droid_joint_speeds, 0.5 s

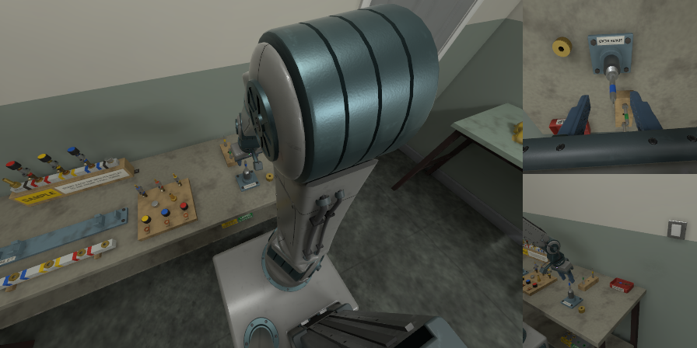R joints 65 -6 61 138 13 26 -16, 423 -5 156, 32 0 -95, -3 100 -2, 52. Torso joints 511. Camera -9 122 663, 55 -24 -80, -40 -92 0

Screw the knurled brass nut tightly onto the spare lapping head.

[-0.15, 0.24, -0.31, -0.10, -0.41, 0.22, -1.12, 0.53, 0.000]
